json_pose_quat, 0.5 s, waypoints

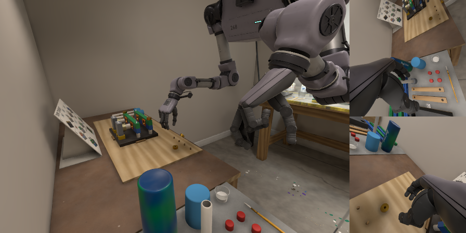R 369 -204 139, 0 0 -100, 95 32 0, 41, tips 15 19 124, 23 75 125, 5 75 125, -11 40 66, -27 38 59. L 450 343 298, 4 38 -93, -52 80 30, 65, tips 15 -7 125, 24 -86 125, 5 -87 125, -11 -40 66, -27 -37 60. Base. Camera 772 510 466, -49 -81 -32, -84 53 -5
{"right": {"position": [0.369, -0.204, 0.139], "rotation": [0.000, -0.583, -0.812, 0.003], "gripper": 0.041, "thumb": [0.015, 0.019, 0.124], "index": [0.023, 0.075, 0.125], "middle": [0.005, 0.075, 0.125], "ring": [-0.011, 0.040, 0.066], "little": [-0.027, 0.038, 0.059]}, "left": {"position": [0.450, 0.343, 0.298], "rotation": [0.072, -0.261, 0.946, 0.179], "gripper": 0.065, "thumb": [0.015, -0.007, 0.125], "index": [0.024, -0.086, 0.125], "middle": [0.005, -0.087, 0.125], "ring": [-0.011, -0.040, 0.066], "little": [-0.027, -0.037, 0.060]}, "base": [0.000, 0.000, 0.000]}

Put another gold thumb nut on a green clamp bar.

{"right": {"position": [0.363, -0.173, 0.091], "rotation": [0.000, -0.394, -0.919, 0.002], "gripper": 0.042, "ring": [-0.012, 0.040, 0.065]}, "left": {"thumb": [0.015, -0.007, 0.124], "index": [0.024, -0.086, 0.126], "middle": [0.005, -0.088, 0.125], "ring": [-0.011, -0.040, 0.065]}}
